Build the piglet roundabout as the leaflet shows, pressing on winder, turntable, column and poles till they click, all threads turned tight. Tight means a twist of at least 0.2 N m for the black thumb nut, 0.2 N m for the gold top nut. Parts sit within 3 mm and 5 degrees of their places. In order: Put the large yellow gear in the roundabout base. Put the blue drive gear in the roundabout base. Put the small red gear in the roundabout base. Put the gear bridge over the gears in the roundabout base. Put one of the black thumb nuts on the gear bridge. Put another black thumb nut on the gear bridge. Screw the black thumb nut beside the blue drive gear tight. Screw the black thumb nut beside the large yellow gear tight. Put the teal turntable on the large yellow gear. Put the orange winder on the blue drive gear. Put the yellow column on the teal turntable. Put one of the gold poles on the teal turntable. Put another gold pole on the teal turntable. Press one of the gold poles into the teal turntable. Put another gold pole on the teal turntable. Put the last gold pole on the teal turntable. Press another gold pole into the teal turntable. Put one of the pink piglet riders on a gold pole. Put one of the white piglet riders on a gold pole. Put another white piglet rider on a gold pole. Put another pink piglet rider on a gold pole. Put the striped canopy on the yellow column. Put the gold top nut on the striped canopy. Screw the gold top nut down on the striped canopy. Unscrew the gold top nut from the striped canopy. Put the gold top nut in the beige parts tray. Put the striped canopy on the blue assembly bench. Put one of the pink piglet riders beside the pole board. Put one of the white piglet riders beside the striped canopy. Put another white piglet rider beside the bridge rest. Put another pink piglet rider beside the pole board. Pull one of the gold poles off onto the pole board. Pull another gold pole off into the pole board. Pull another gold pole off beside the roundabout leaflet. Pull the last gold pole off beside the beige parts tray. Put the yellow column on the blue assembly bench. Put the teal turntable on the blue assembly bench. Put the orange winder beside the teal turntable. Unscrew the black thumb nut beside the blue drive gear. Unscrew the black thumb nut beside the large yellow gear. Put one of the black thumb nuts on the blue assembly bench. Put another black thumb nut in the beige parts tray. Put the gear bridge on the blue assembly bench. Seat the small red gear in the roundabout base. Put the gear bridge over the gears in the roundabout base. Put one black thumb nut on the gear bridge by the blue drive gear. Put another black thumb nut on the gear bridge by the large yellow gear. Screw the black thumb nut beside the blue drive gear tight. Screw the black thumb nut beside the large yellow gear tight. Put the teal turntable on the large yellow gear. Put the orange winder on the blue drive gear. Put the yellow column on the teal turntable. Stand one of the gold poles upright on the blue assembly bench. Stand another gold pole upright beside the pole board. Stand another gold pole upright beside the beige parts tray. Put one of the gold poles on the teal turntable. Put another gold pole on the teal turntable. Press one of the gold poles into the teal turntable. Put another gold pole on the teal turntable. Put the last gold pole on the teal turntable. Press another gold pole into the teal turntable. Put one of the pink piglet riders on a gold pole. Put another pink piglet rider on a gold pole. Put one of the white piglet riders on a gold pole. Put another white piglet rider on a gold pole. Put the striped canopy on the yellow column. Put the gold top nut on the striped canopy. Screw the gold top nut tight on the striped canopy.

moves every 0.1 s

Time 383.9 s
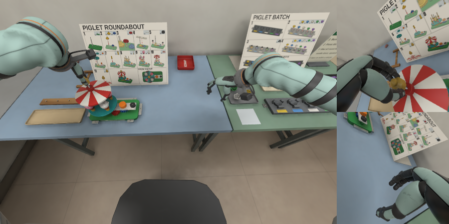C557 R550598334500600500430500571051t513508605i520571605m505571606e621556268 L422576334500600500559500419020t513478604i520446605m506446605e376539269 E501546

L500499499
hold
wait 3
L499499499t502488497
hold
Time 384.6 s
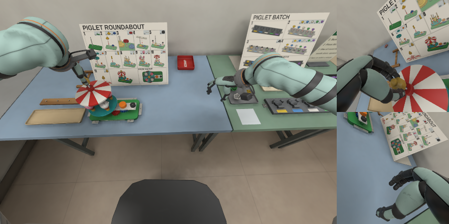C557 R551598334500600500430500571051t513508605i520571605m505571606e621556268 L422577334500600500559500419020t513478604i520446605m506446605e376539269 E501546

hold
hold
L499501498502500498500
L499503497504501496500
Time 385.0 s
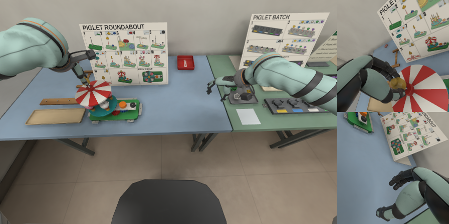C557 R550598334500600500430500571051t513508605i520571605m505571606e621556268 L422577334502600501559500419020t513478604i520446605m506446605e376539268 E501546

L499504497
L499504498
L500504499
L501503499
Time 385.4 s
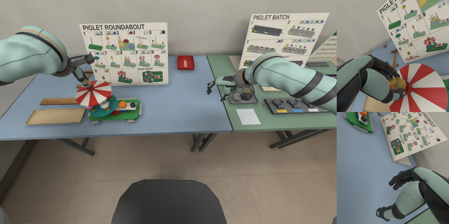C557 R551598334500600500430500571051t513508605i520571605m505571606e621556268 L422580334504600504558501419020t513478604i520446605m506446605e375540266 E501546

Lm499504499
L500500499
hold
hold
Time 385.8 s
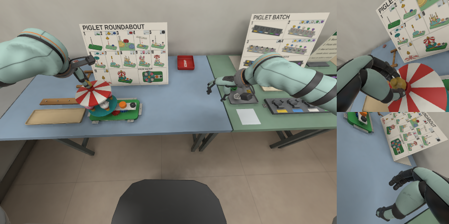C557 R551598334500600500430500571051t513508605i520571605m505571606e621556268 L422580334504600503558500419020t513478604i520445606m505446605e374541266 E501546

L500499499
L500501499
hold
hold
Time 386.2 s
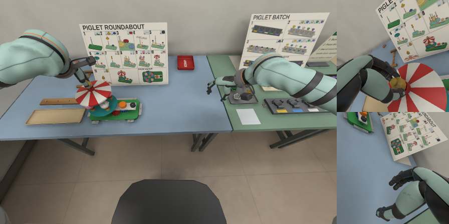C557 R551598334500600500430500571051t513508605i520571605m505571606e621556268 L422581334504600504558501419020t513478604i520445606m505446605e374541266 E501546

L500499499500520500500t501487497i499508498m500505498
L500500499500541500500i498509498m500506498
L500499499500548500500t501486496
L501499499500549499500e492493477
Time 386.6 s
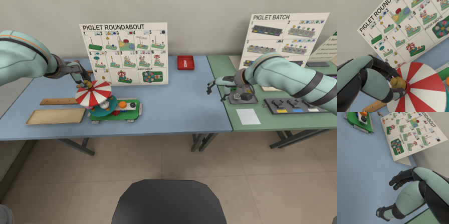C557 R551598334500600500430500571051t513508605i520571605m505571606e621556268 L422581334505600501514500401019t514477604i520445606m505446605e370540257 E501546

L502500499500549499500i499510497
L502499500501548499500
L502499500500548499500
L502499499500549499500
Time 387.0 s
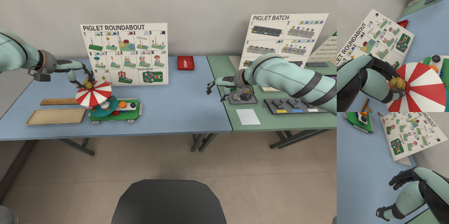C557 R551599334500600500430500571051t513508605i520571605m505571606e621556268 L422581335504600497444500417019t513478604i520445606m505446605e369542254 E501546

L502499498500549499500
L503499498500548500500
L503499498500548500500
L503499497500546500500
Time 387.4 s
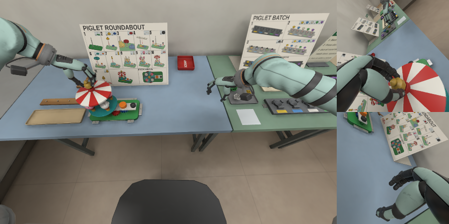C557 R551599334500600500430501571051t513508605i520571605m505571606e622556268 L423581334502600495403501477019t512478604i520446605m505446605e375551266 E501546

L503499498500529500500
L502499498
hold
hold
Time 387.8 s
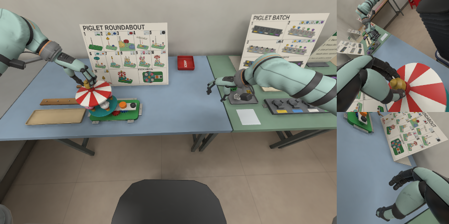C557 R551599334500600500430500571051t513508605i520571605m505571606e622556268 L423581334501600495400502502019t512479604i520447605m505447605e378552271 E501546

L501499498500497501500t502489498i499505499m500503499
L501499498500491501500t501496500i500502500m500501500
L501499497499473501500t500501500i500499500m500499500
L501499498499455500500t501501500i500498500m500499500
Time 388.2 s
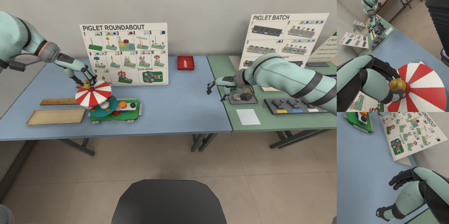C557 R551599334500600500430500571051t513508605i520571605m505571606e621556268 L423581334501600495402500482021t511481605i520447606m505447605e375551267 E501546

L500499498500448500500t501501500i500497500m500498500
L500498498501447500500t501501500i500497500m500498500
L500498498501446500500t500503500i500494500m500494500
L500499498501446500500t500502500m500494499
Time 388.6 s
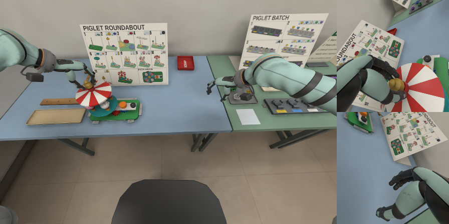C557 R551599334500600500430500571051t513508605i520571605m505571606e621556268 L423582334504600496444499417027t512482605i520443606m505443606e369542254 E501546

L501498499501447499500t501500500m500495499
L501497499501447499500m500498500
L501498499501446500500t500499500
L501498499502446501500m500501501
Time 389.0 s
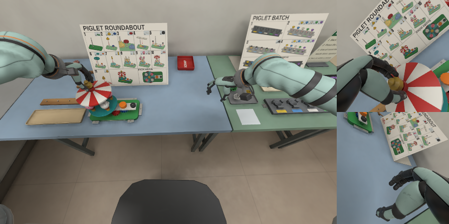C557 R551599334500600500430500571051t513508605i520571605m505571606e621556268 L423582334506600500521499402031t513483605i520439606m505438605e371539258 E501546

L501497499501446501500m500501500
L501497500501450501500
L501496500502469502500
L500496499501489502500
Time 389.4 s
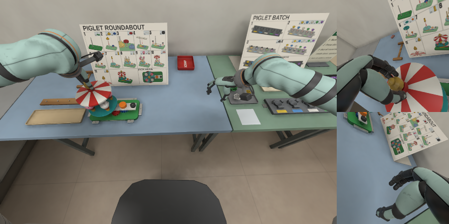C557 R550599334500600500430501571051t513508605i520571605m505571606e621556268 L423582334504600505577500436031t512483605i520439606m505439605e378539272 E501546

hold
L499498499
Lt500496500i500504500m500503500
L500499500498500502500t500494500i500506500m500505500
